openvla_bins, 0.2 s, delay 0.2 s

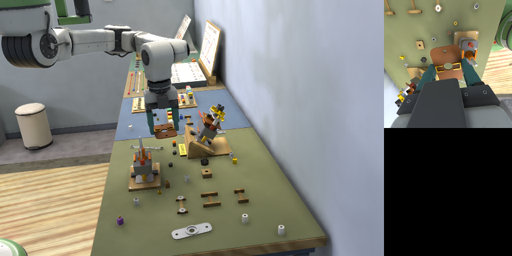R -86 -1 1088, 7 91 40, -97 16 -20, 65. Base. Camera 608, -6 -91 -40

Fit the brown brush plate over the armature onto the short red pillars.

109 131 131 130 135 133 151 128 128 128
